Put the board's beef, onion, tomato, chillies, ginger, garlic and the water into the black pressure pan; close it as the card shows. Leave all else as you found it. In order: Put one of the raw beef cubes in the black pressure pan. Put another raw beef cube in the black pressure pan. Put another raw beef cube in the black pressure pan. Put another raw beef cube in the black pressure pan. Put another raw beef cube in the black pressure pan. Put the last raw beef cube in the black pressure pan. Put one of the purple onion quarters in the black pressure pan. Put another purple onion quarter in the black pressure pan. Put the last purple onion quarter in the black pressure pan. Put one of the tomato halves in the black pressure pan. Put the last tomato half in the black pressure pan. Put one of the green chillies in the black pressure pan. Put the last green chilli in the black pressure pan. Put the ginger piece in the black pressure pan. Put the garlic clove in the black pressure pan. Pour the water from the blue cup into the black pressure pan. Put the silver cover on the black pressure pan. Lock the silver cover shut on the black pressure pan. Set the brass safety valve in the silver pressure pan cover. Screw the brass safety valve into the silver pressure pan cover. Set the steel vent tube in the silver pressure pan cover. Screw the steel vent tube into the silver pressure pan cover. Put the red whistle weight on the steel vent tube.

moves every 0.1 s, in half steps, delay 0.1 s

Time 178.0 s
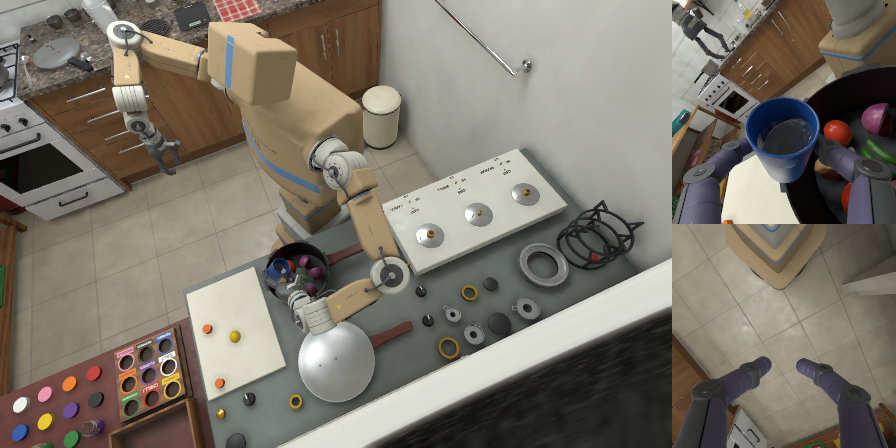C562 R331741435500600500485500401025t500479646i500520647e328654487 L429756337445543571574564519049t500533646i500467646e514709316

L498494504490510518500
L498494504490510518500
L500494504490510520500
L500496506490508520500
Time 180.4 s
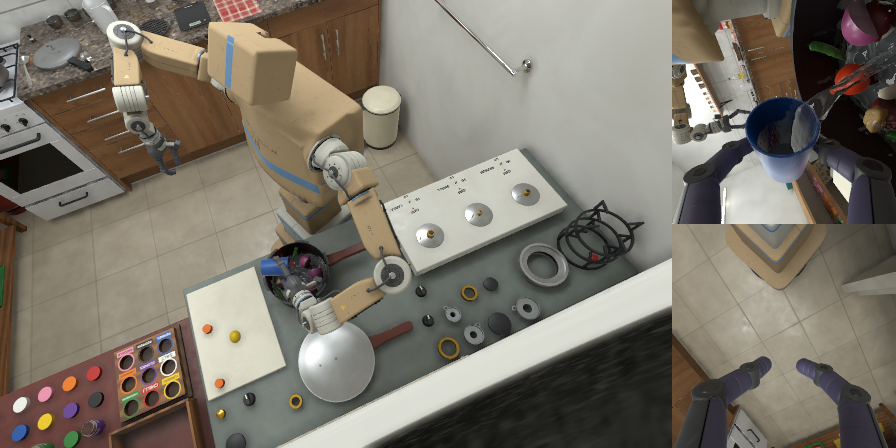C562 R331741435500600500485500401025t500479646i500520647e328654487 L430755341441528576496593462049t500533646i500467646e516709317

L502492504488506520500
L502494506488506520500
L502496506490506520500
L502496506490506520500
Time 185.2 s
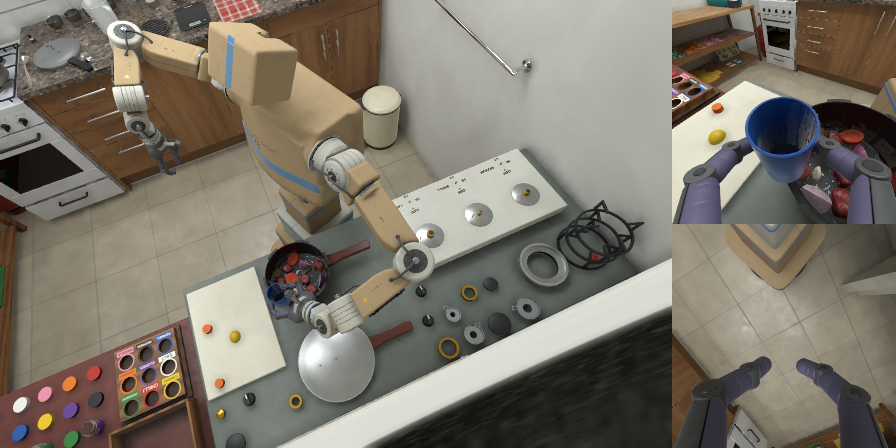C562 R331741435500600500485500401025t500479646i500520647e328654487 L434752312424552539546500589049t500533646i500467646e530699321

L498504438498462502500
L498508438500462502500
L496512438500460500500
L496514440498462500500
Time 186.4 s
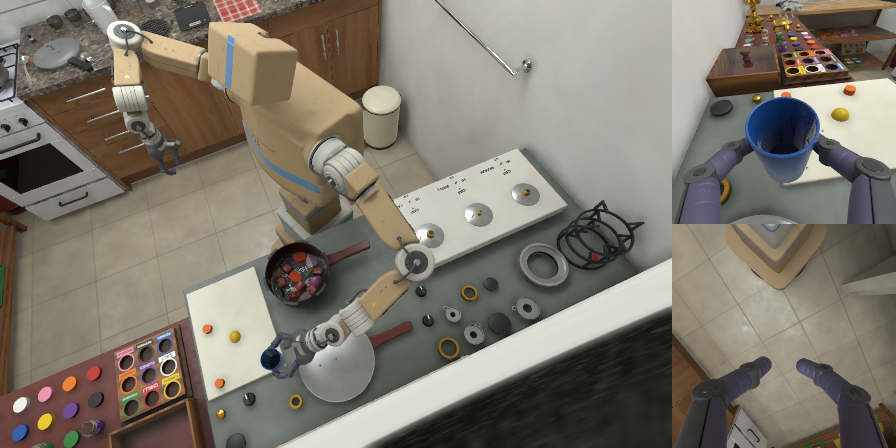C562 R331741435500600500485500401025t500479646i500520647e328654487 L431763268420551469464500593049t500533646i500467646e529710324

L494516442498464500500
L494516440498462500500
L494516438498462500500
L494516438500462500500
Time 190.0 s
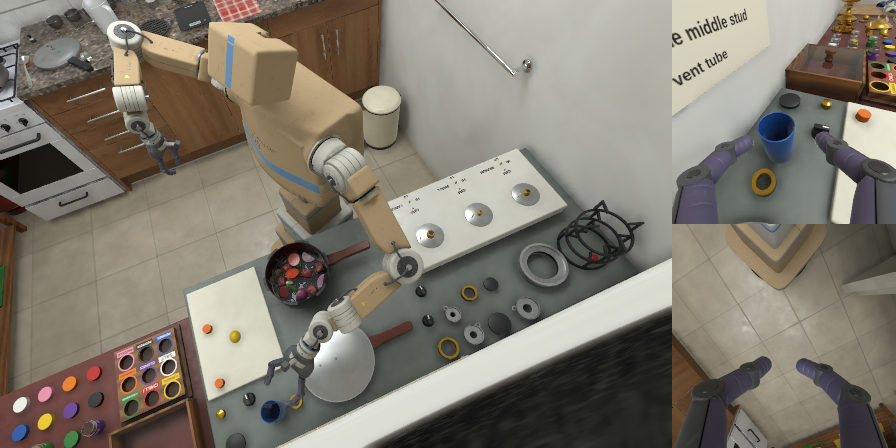C562 R331741435500600500485500401025t500479646i500520647e328654487 L435762254438550440431500572058t500538646i500463647e526719327

L492486538498538502500i500503500
L492488538498538502500t500493499i500510499
L492490538500538502500t500498500i500503500
L492488538500536502500i500499500
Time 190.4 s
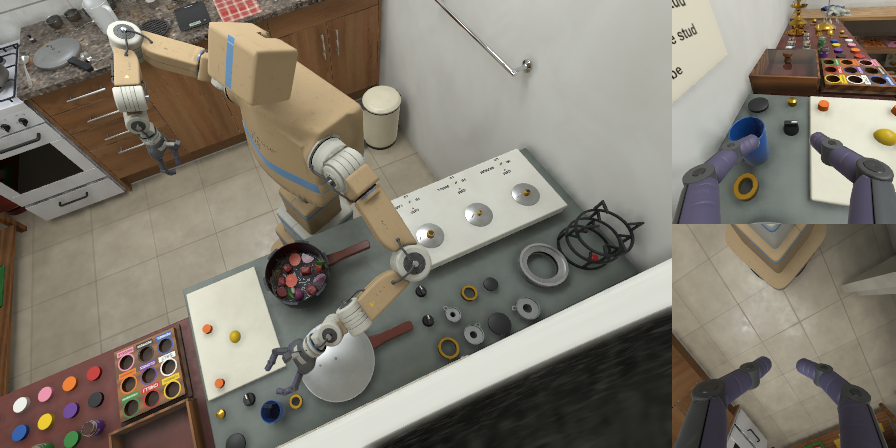C562 R331741435500600500485500401025t500479646i500520647e328654486 L432761262423549459453500588046t500533646i500470646e529713326

L492488538500536502500i500496500
L492490538500538502500
L492488536500536502500i500499500
L494490530500526502500
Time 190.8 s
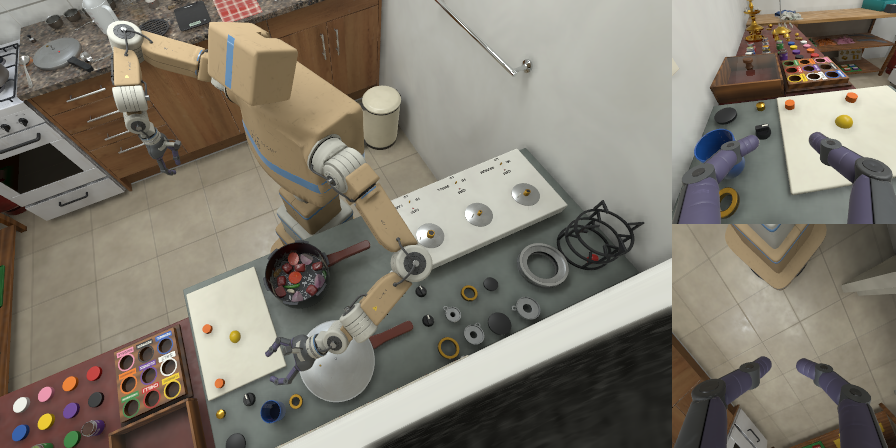C562 R331741435500600500485500401025t500479646i500520647e328654487 L430759270414548481479500598052t500534646i500466646e528710324

L496492522498518502500
hold
L502496504500502500500
hold
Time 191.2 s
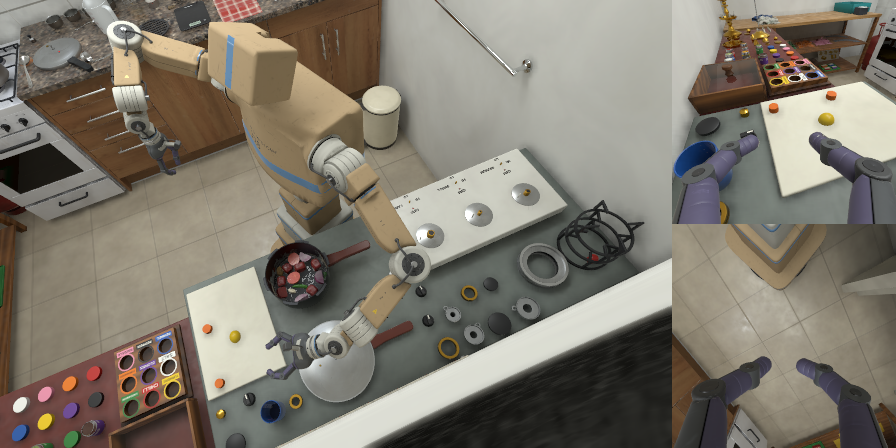C562 R331741435500600500485500401025t500479646i500520647e328654487 L429758273412547488487500599052t500534646i500466646e527710323

hold
L500496504 B498501501
B490505511
B477511528
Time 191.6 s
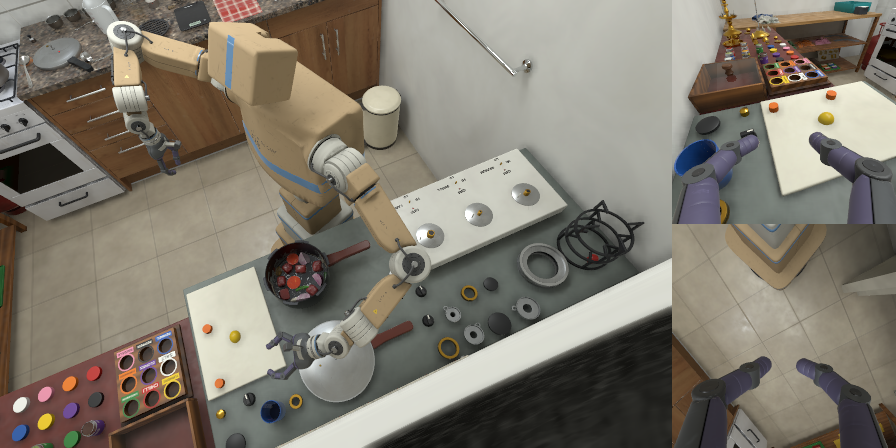C562 R332741434500600500486500401025t500479646i500520647e329654486 L433758273413547487485500599052t500534646i500466646e531710325

B464517543
B455521553
B450523558
B454521554
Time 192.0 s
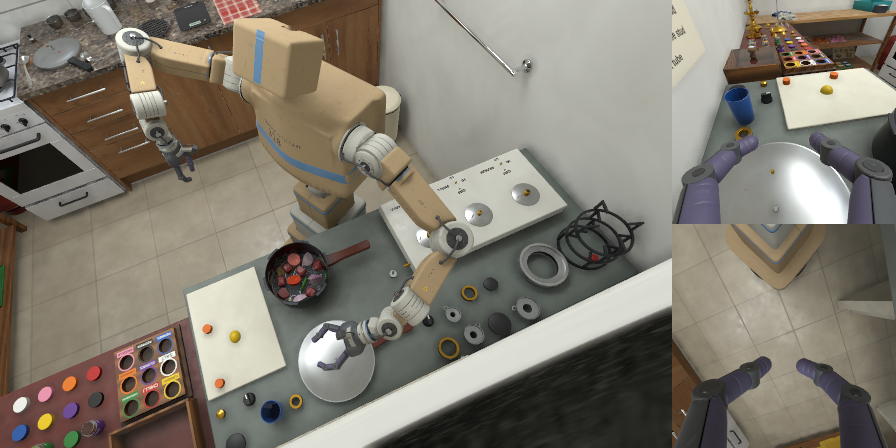C562 R354740424499600500501500400025t500479646i500520647e341654475 L477758280416547474471500596052t500534646i500466646e565709345

B461518546
B474513532
B488506515
hold
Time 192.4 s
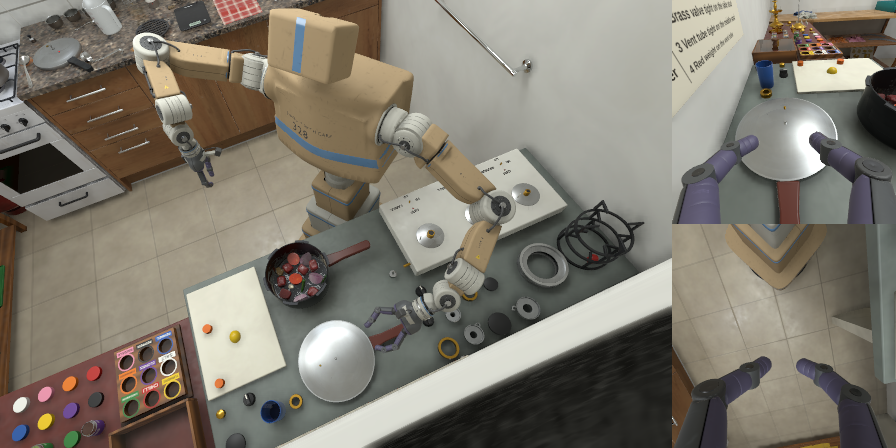C562 R368741420500600500511500401025t500479646i500520647e351655468 L505758288419547465461500592052t500534646i500466646e586710361

hold
hold
hold
hold
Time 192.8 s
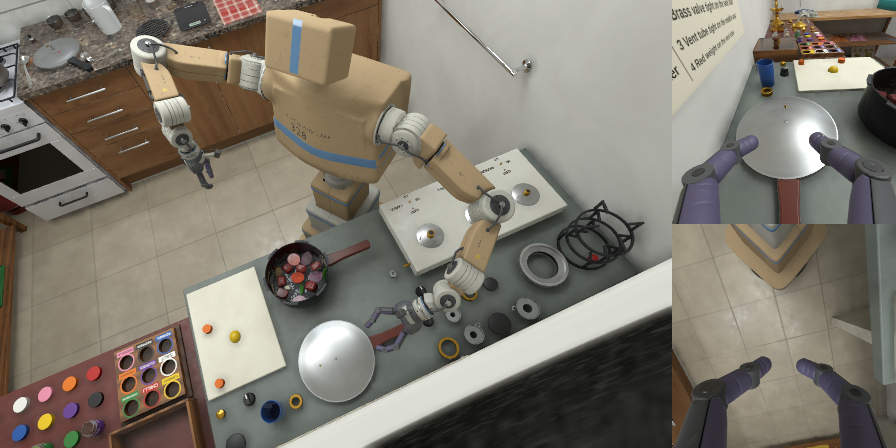C562 R367741419500600500511500401025t500479646i500520647e351654468 L505758288419547466461500592052t500534646i500466646e586710362

hold
L498496502
hold
hold
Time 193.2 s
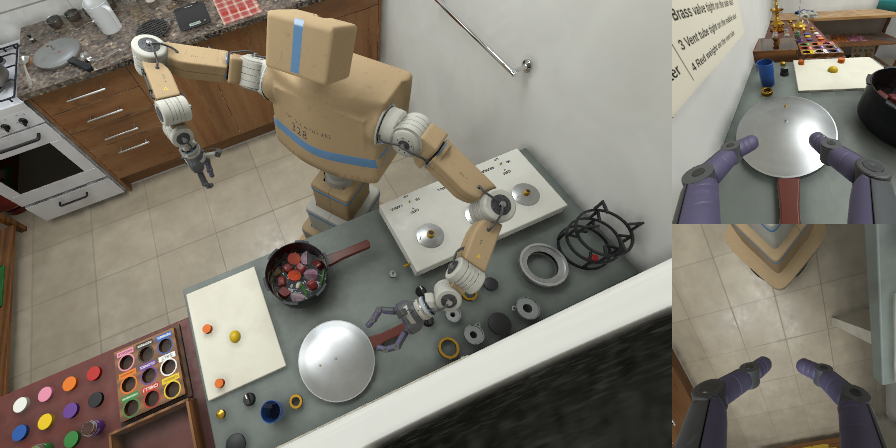C562 R367741419500600500511500401025t500479646i500520647e351654468 L504758287419547466461500592052t500534646i500466646e586710361

L500498504
L500510504
L502526504
L502554506
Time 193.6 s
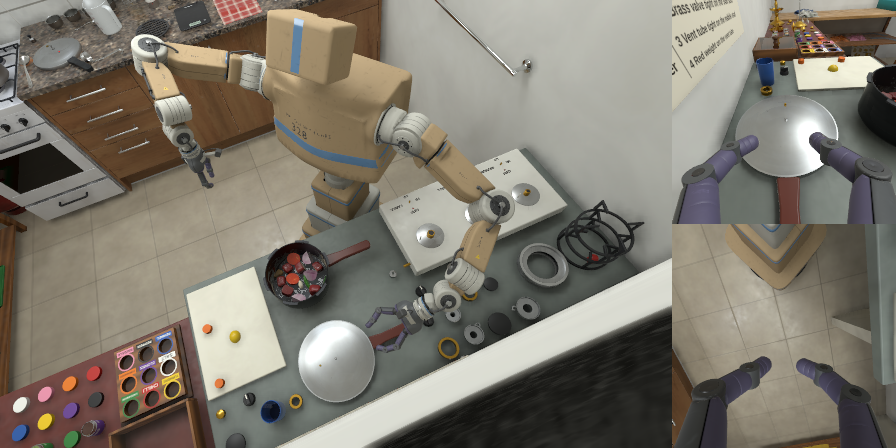C562 R367741419500600500511500401025t500479646i500520647e351654468 L505761288419547466461500592052t500534646i500466646e585712361

L502580508500502500500
L504590506
L504588506
L500576506
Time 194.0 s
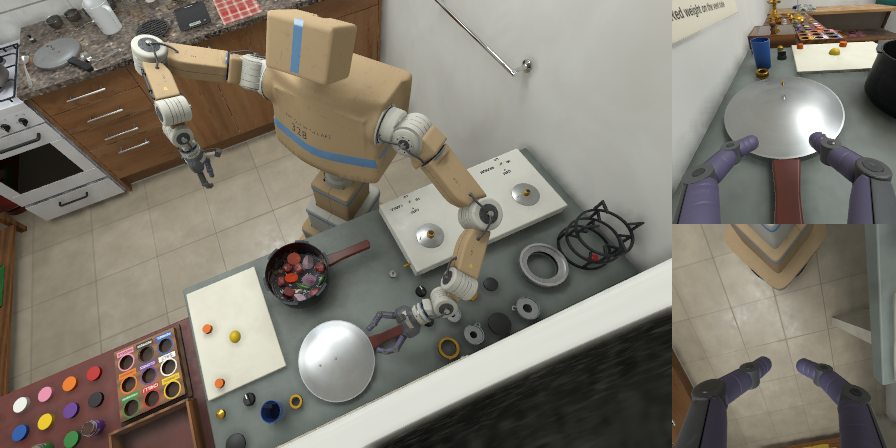C562 R367741419500600500511500401025t500479646i500520647e351654468 L505780288418547467463500593052t500534646i500466646e578721361

L500562504
L500544504
L500528502
L500512502
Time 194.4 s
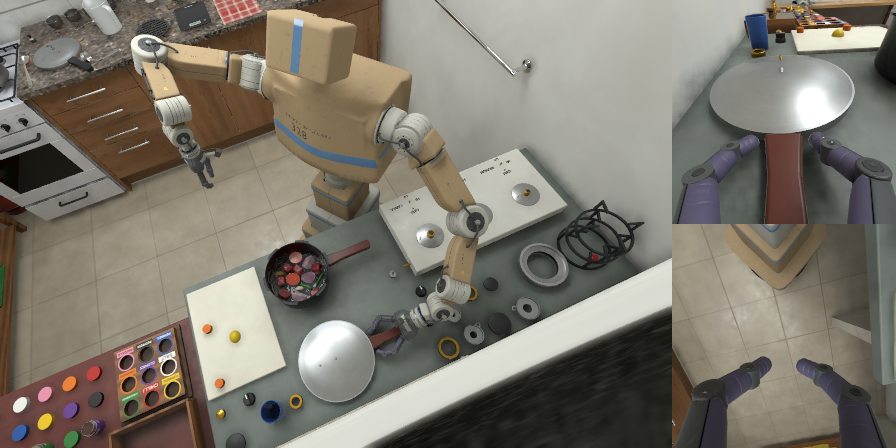C562 R367741419500600500511500401025t500479646i500520647e351654468 L505791289418547467462500593052t500534646i500466646e572726360

hold
hold
Lt500495500i500505500
hold
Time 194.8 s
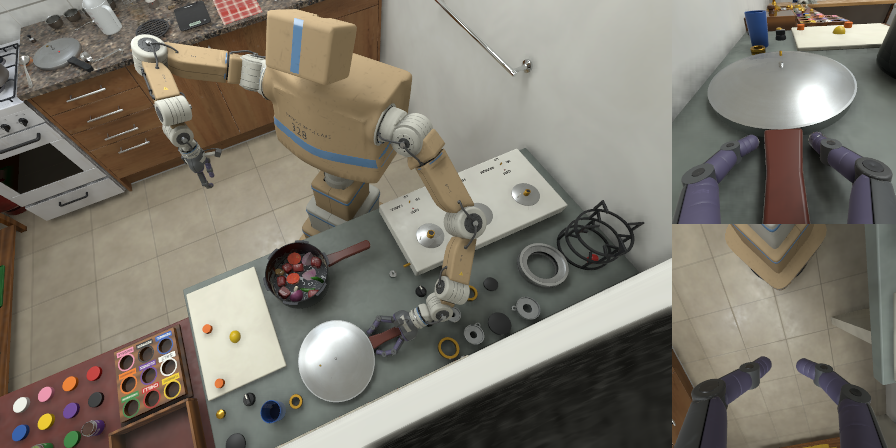C562 R367741419500600500511500401025t500479646i500520647e351654468 L505792289418547467462500593050t500534646i500467646e572727360

Lt500495500
Lt500495500i500505500
Lt500495500i500505500
Lt500494500i500505500
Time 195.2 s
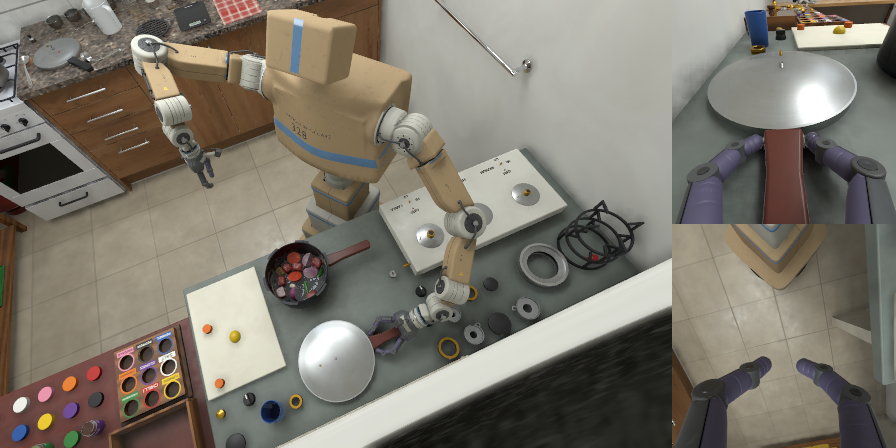C562 R367741419500600500511500401025t500479646i500520647e351654468 L505792289418547467462500593039t500528646i500472647e572727360

Lt500494498i500508498
Lt500482494i500525491
Lt500480492i500528489
Lt500485495i500522493
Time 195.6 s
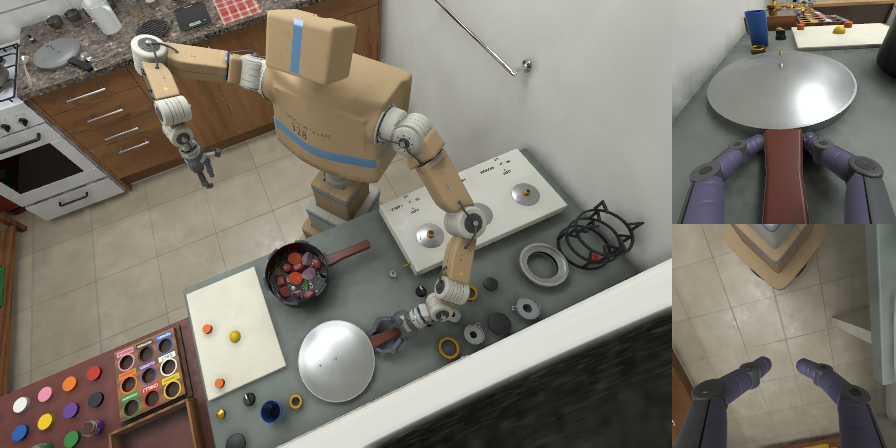C562 R367741419500600500511500401025t500479646i500520647e351654468 L505792289418547467462500593035t500526646i500474646e572727360

Lt500484495i500523493
hold
hold
hold
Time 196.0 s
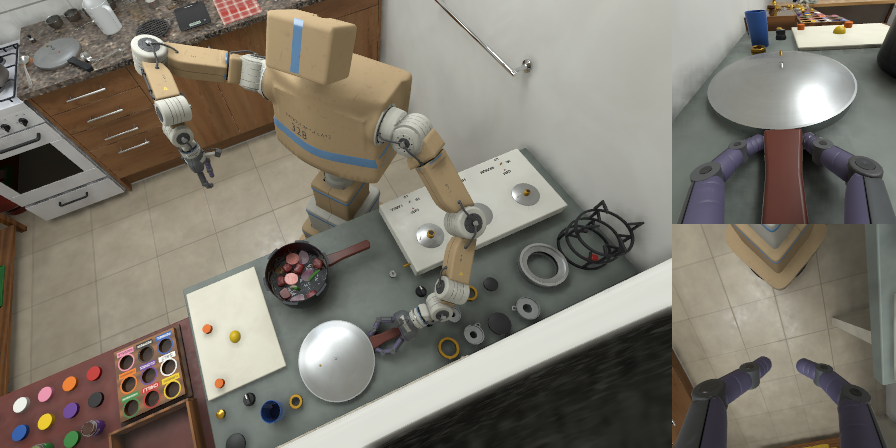C562 R367741419500600500511500401025t500479646i500520647e351654468 L505792289418547467462500593035t500526646i500474646e572727360

hold
L502496502
hold
hold
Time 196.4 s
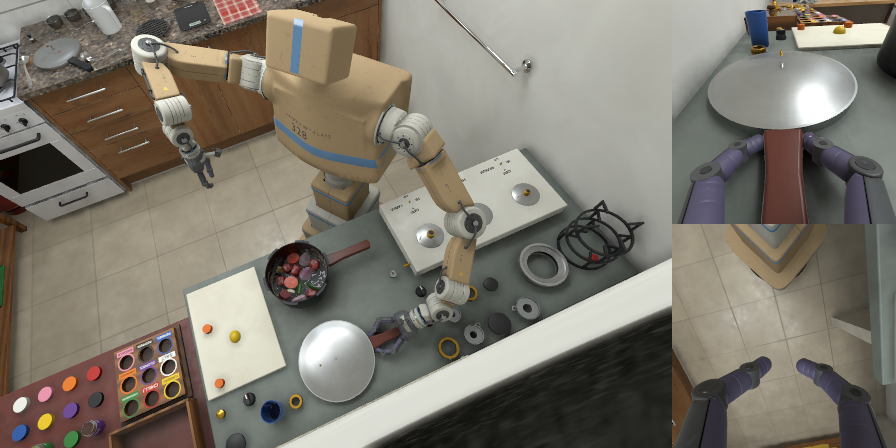C562 R367741419500600500511500401025t500479646i500520647e351654468 L505792289418547467462500593035t500526646i500474646e572726360

hold
L500484504
L500470504
L500450502498500506500t500483494i500526490
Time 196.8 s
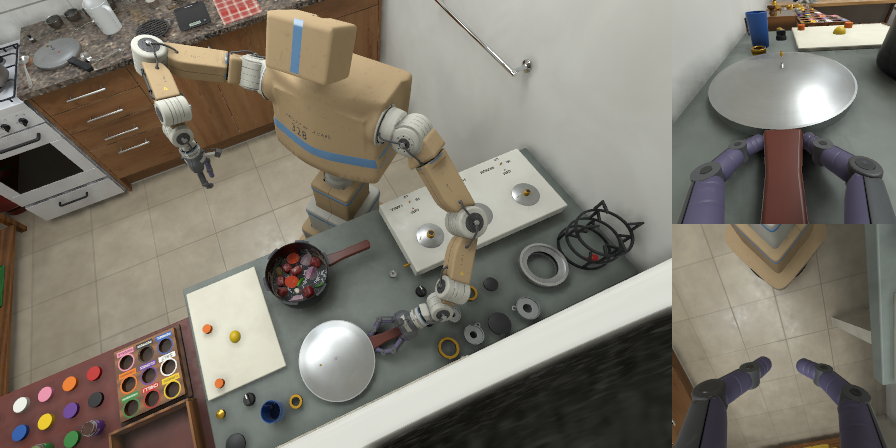C562 R367741419500600500511500401025t500479646i500520647e351654468 L505789289418547467462500593035t500526646i500474646e574726361

L500436502496500512500t500479493i500530488
L500428504492502516500t500476491i500535485
L502424504490500520500t500473489i500539482
L498420504490500524500t500471487i500543478
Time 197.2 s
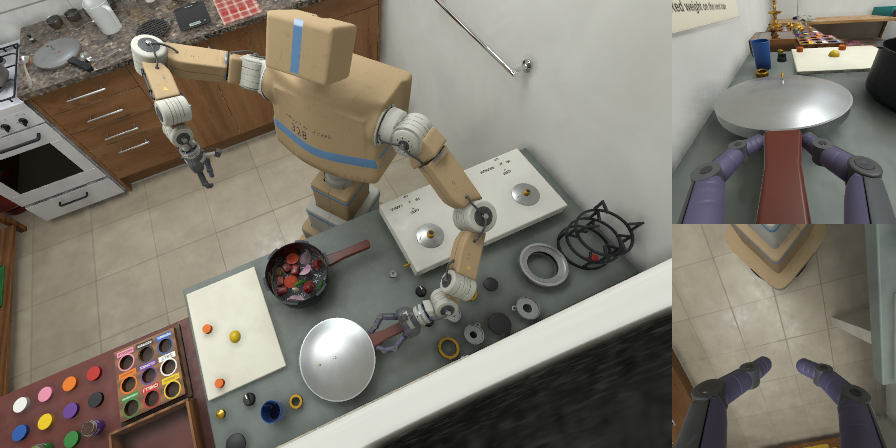C562 R367741419500600500511500401025t500479646i500520647e351654468 L506776289414537465462500593035t500525646i500474646e580723364

L492426508490498524500t500468484i500546474e518496516
L464442520492492520500
L436462534494484514500t500468485
L418476542494476508500
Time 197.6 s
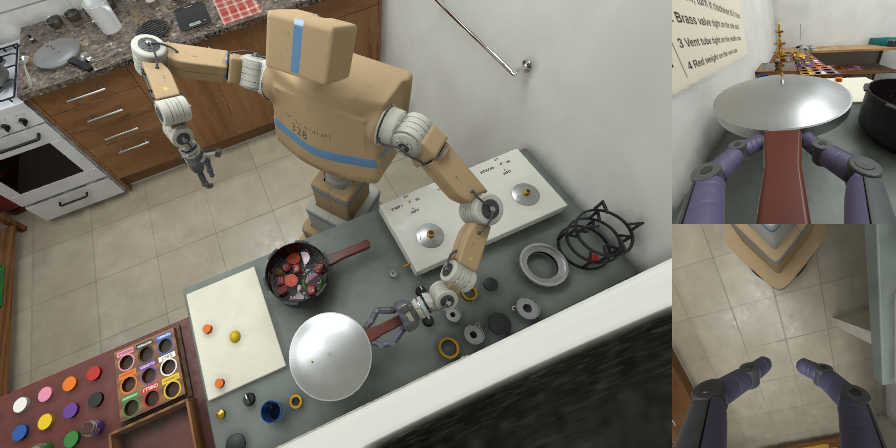C562 R367741419500600500511500401025t500479646i500520647e351654468 L498764292413526458456500590034t500525645i500474646e583724370

L410482546496474504500
L406486550498474504500
L408488548498474504500e446570536
L414488546498476504500e434570536
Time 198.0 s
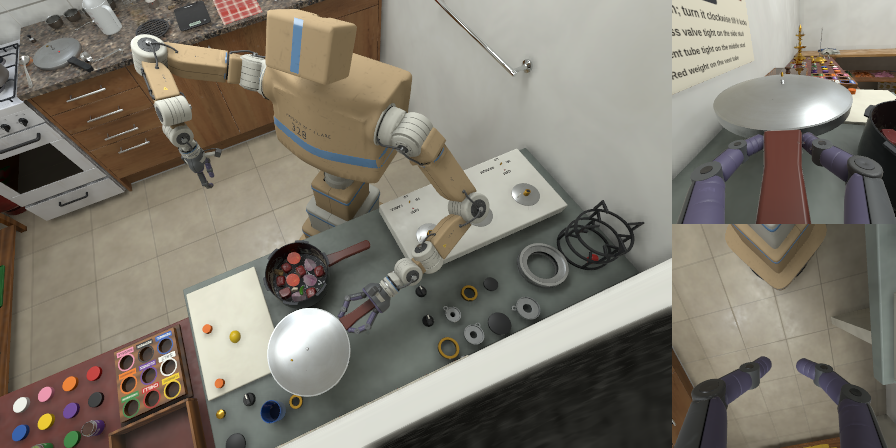C562 R367741419500600500511500401025t500479646i500520647e351654468 L479762301423525441439500579034t500525645i500474646e576737378

L424488540498478504500e428564536
L446490528498486504500
L468494520498492504500
L486494510496496504500
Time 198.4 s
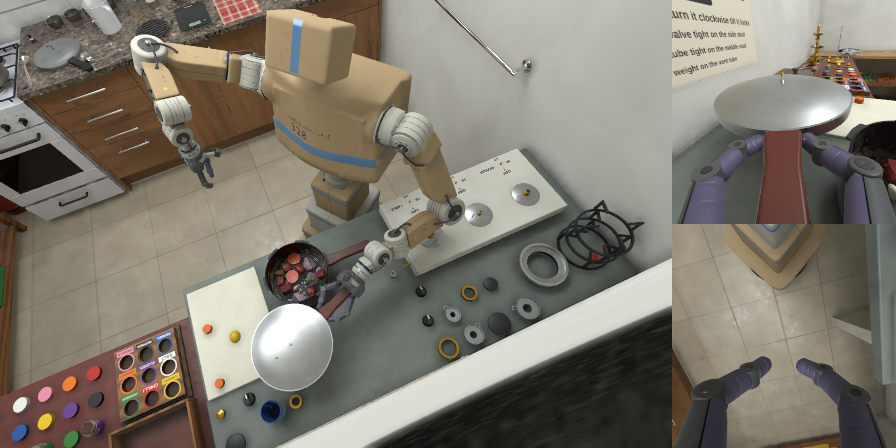C562 R367741419500600500511500401025t500479646i500520647e351654468 L467761307431526432430500571034t500525645i500474646e564747384

hold
L500496502496500504500
hold
L502494504496500504500
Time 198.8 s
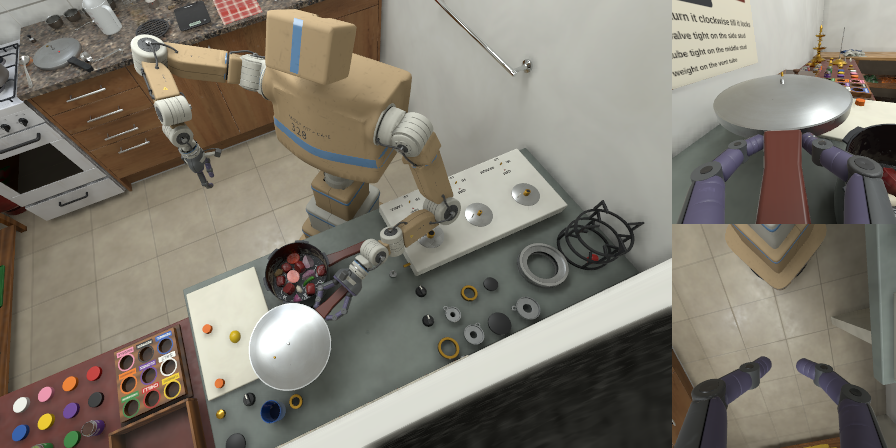C562 R367741419500600500511500401025t500479646i500520647e351654468 L466761307431525432429500571034t500525645i500474646e563748385

hold
L502494502
hold
L500496500496500504500
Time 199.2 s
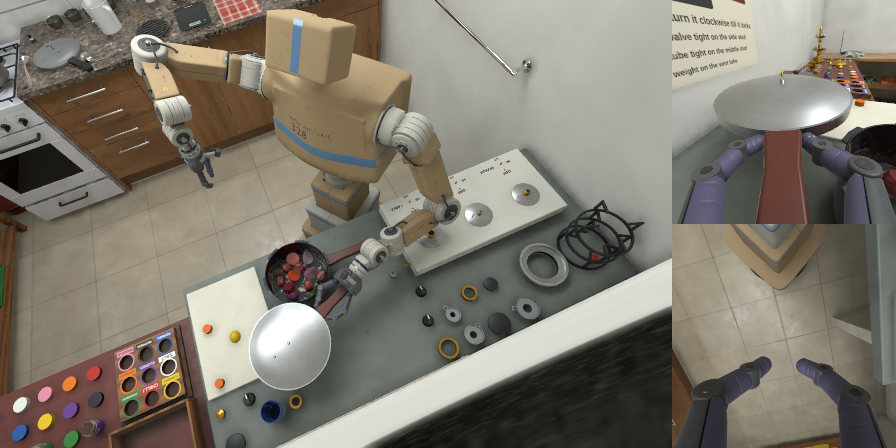C562 R367741419500600500511500401025t500479646i500520647e351654468 L466761307431524432429500571034t500525645i500474646e563748385

B499499501
B495494503
B489487506
L500492508 B483479509
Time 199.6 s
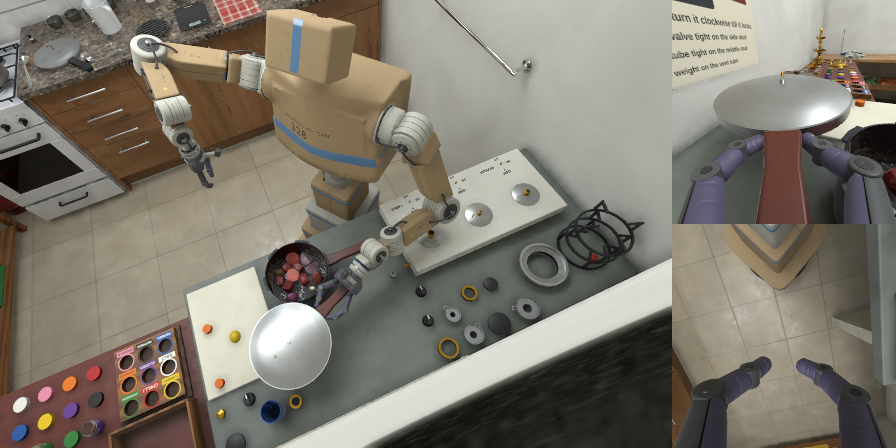C562 R367741421500600500512500401025t500479646i500520647e349654470 L467762309432524431429499570034t500525645i500474646e563748390

B477471512
B471465515
B468460518
B465456520
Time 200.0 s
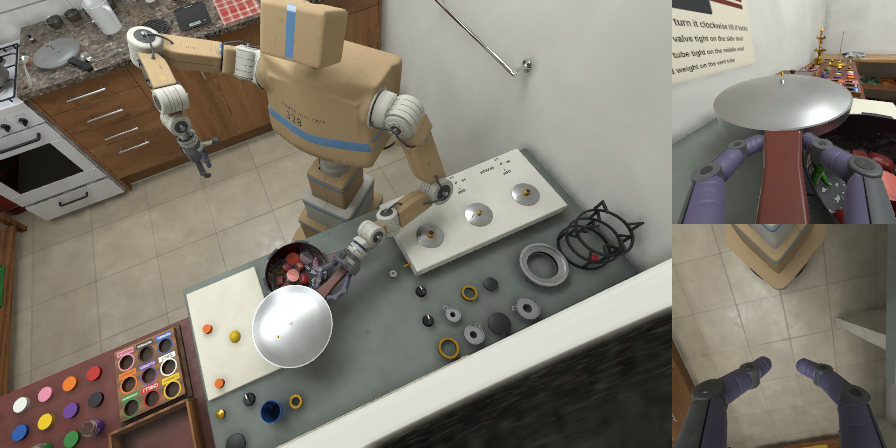C562 R362741434500600500516500401025t500479646i500520647e342654482 L467761328435523428426500567034t500525645i500474646e559748411

B464455520
B464455520
B464454520
B466458518
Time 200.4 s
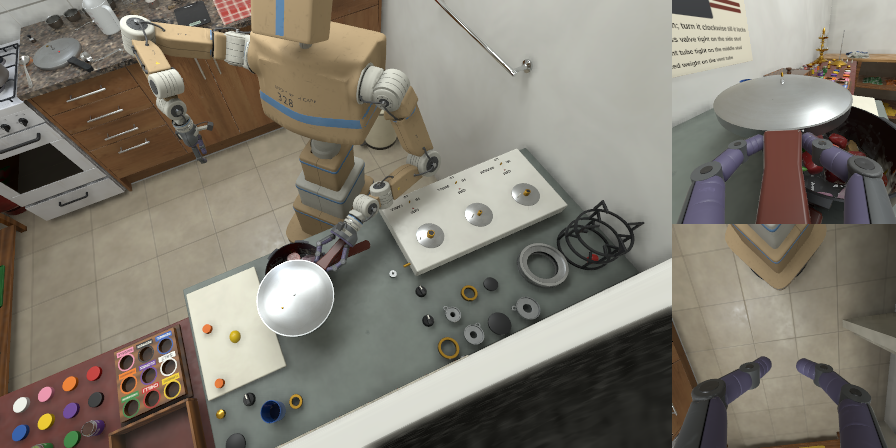C562 R354741451500600500522500402025t500479646i500520647e332654497 L465761351439523424422500562034t500525645i500474646e553748440

B469461517
B473467515
B478473512
B485481508
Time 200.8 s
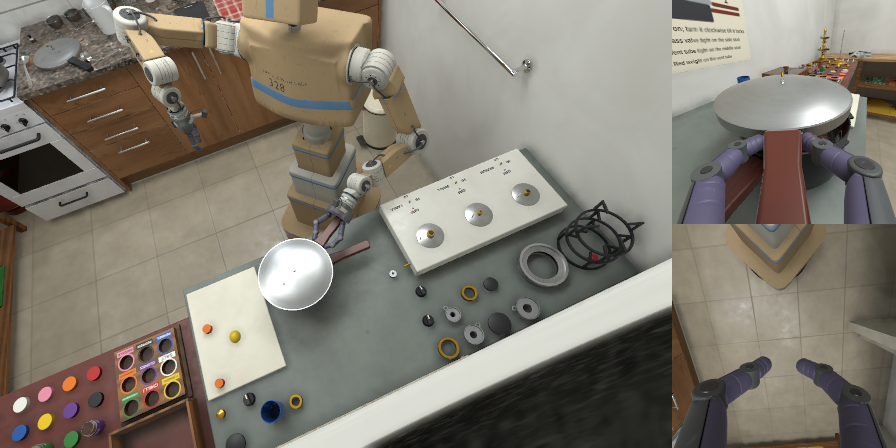C562 R347741463500600500527500404025t500479646i500520647e324654508 L463761368443523421419500559034t500525645i500474646e547748461

B490488505
hold
hold
hold
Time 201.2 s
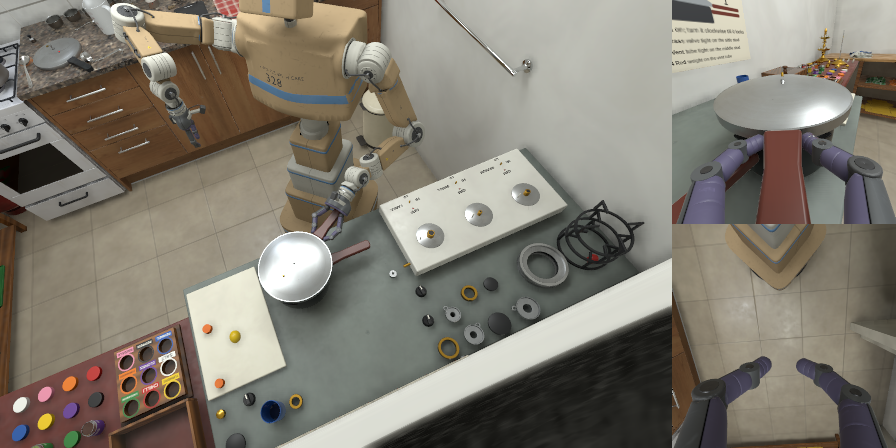C562 R346741465500600500527500404025t500479646i500520647e322654510 L463761371444523421419500558034t500525645i500474646e545748465

hold
hold
hold
hold
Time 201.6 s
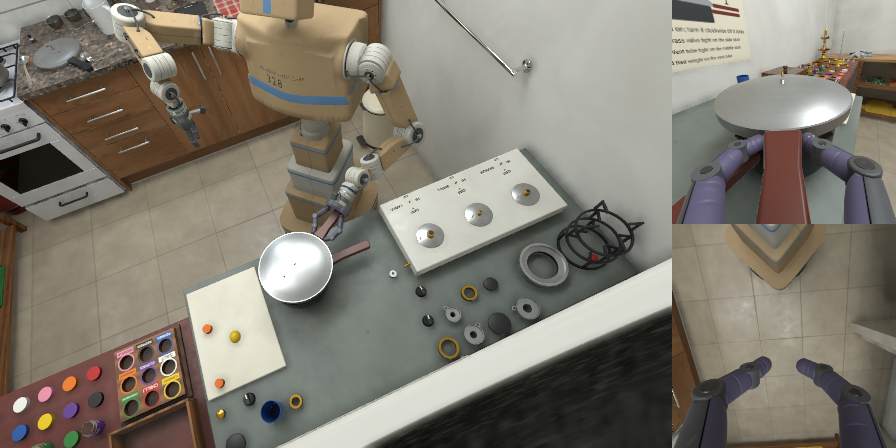C562 R346741466500600500527500404025t500479646i500520647e322654511 L463761371444523421419500558034t500525645i500474646e545748465

hold
hold
hold
hold
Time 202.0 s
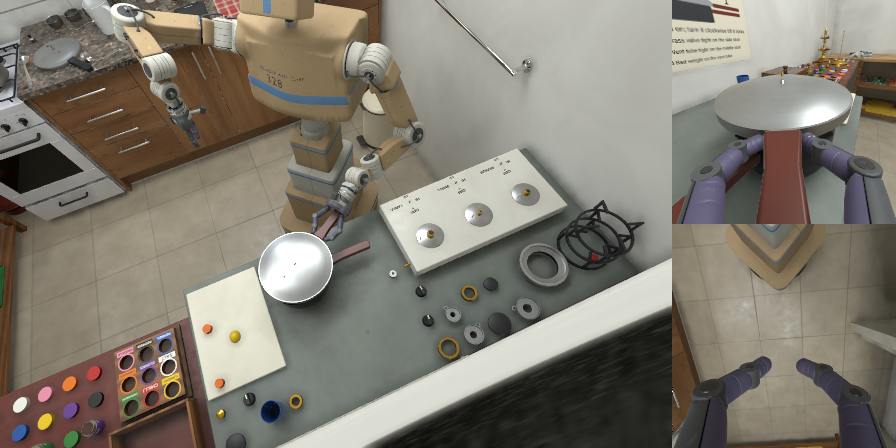C562 R347741465500600500527500404025t500479646i500520647e322654511 L463761371444523421419500558034t500525645i500474646e545748465

hold
L498506500
L496514498
L494518498498500500500
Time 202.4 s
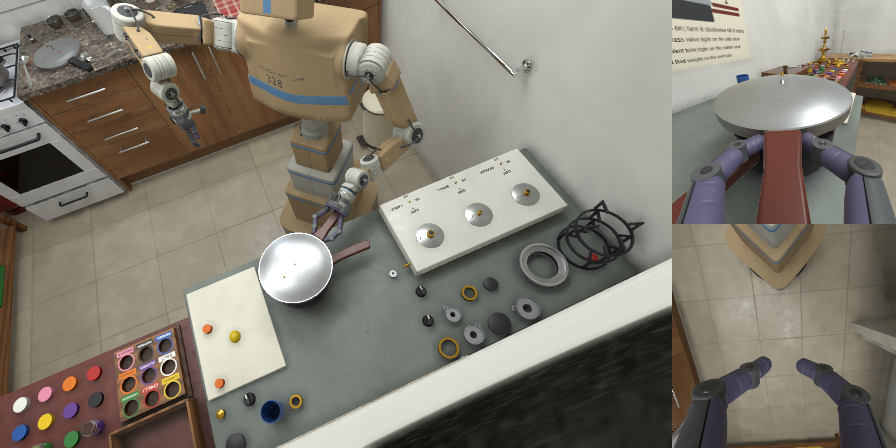C562 R347741465500600500527500404025t500479646i500520647e322654511 L462763371444523421419500558034t500525645i500474646e544749465

L496516500
L498514502
L500512502
L502512502
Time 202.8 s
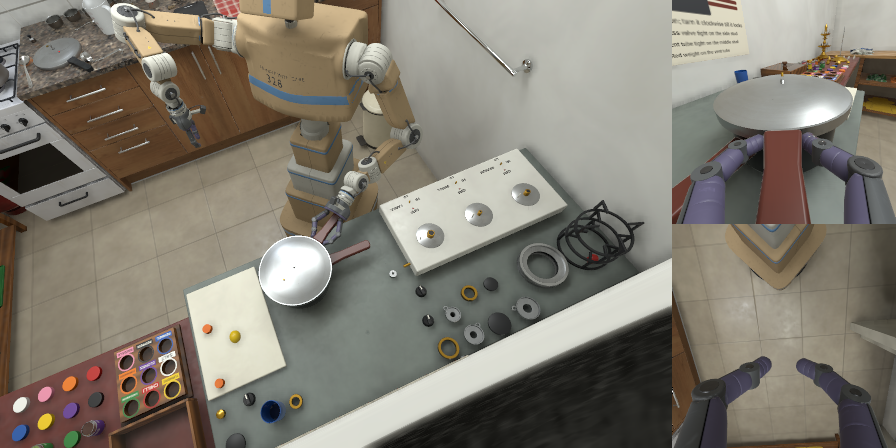C562 R346741465500600500527500404025t500479646i500520647e322654511 L462768371444524421419500558034t500525645i500474646e543750466

L502510502498500500500
L500510502500500500500
L500506502500500500500
L502500502500500500500
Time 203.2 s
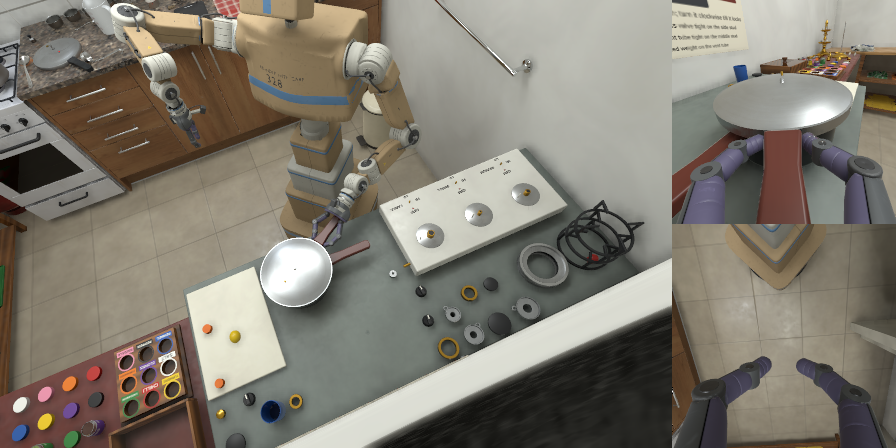C562 R346741465500600500527500404025t500479646i500520647e322654511 L461770370444525421419500558034t500525645i500474646e542750466

hold
hold
hold
hold
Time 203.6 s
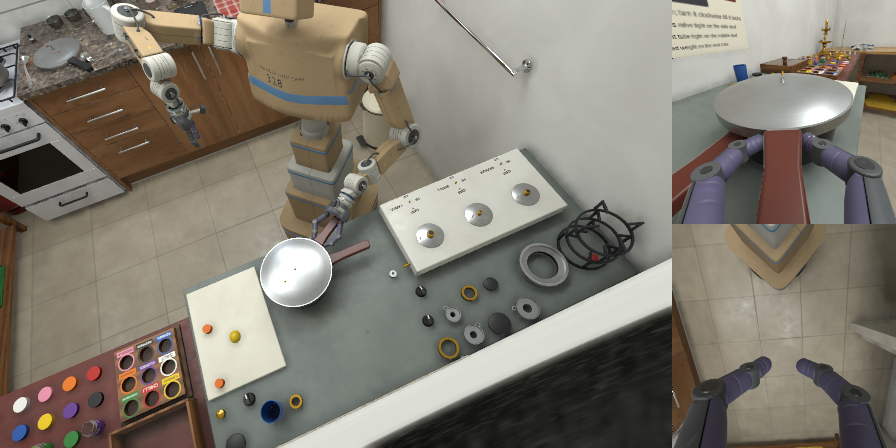C562 R346741465500600500527500404025t500479646i500520647e322654510 L462770370444526421419500558034t500525645i500474646e542750465

L506498498498506500500
L512498494498512500500
L518498490500516500500
L520498488500518500500
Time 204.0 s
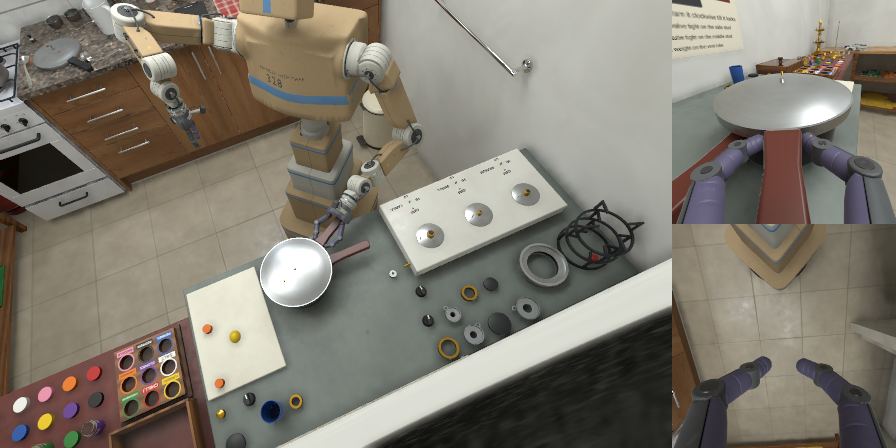C562 R346741465500600500527500404025t500479646i500520647e322654510 L463770369439526425423501564034t500525645i500474646e546747462

L520498486500520500500
L518498486500520500500
L518498484498520500500
L518498484498520500500
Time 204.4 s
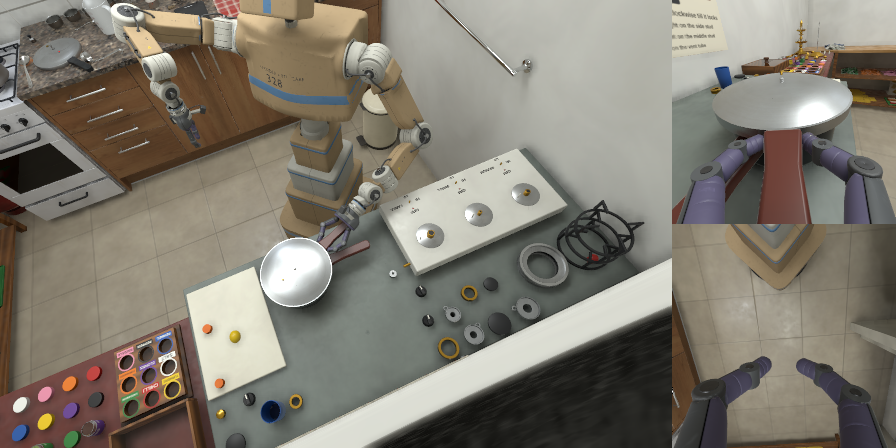C562 R346741465500600500527500404025t500479646i500520647e322654510 L467771366428526435433501574034t500525645i500474646e551742455

L516498486500516500500
L512498490500512500500
L508498496498508500500
hold
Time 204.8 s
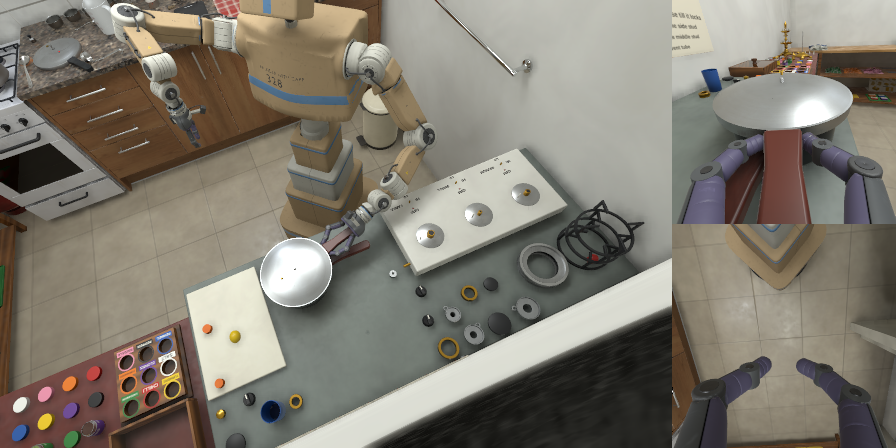C562 R346741465500600500527500404025t500479646i500520647e322654510 L469771363423526442440501580034t500525645i500474646e552738451

hold
hold
L502500502502500498500t500482494i500529489
Lt500498500i500503500
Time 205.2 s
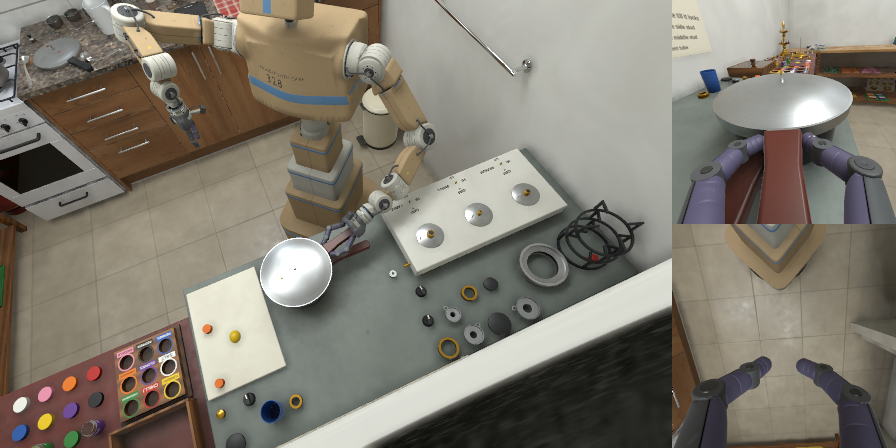C562 R346741465500600500527500404025t500479646i500520647e322654511 L469771363423527443440501580034t500525646i500474646e553738450

Lt500502500i500498500
Lt500503500i500496500
Lt500505500i500495500
Lt500505500i500495500
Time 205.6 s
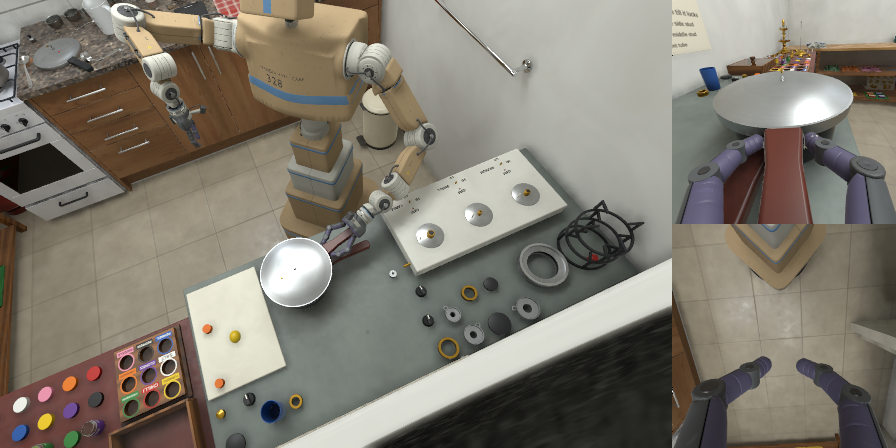C562 R347741465500600500527500404025t500479646i500520647e322654510 L469771363423528443440501580042t500529646i500470647e553738450

Li500498500
hold
L500492502t500510500i500490500
L500482502t500522500i500478500
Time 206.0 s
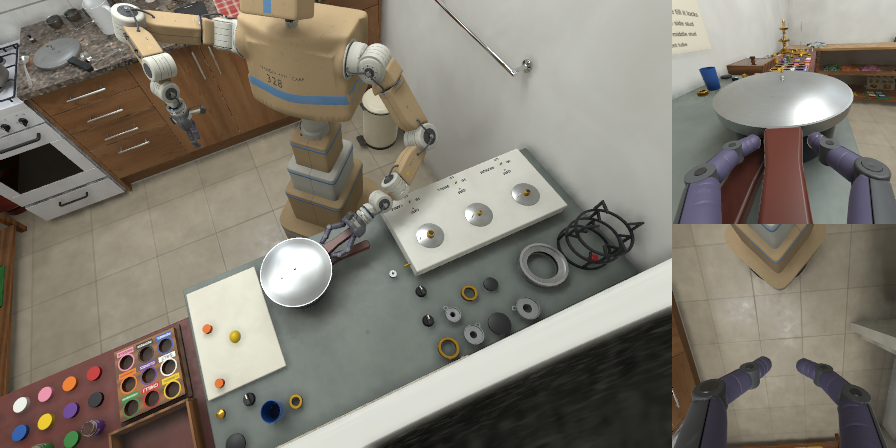C562 R347741465500600500527500404025t500479646i500520647e322654510 L469771363423528443441501580051t500534646i500467647e553738450

L504470504502502498500t500533500i500468500
L516458506508504494500t500526500i500471500
L528460508516506488500
L536472512520508482500t500508499i500492499
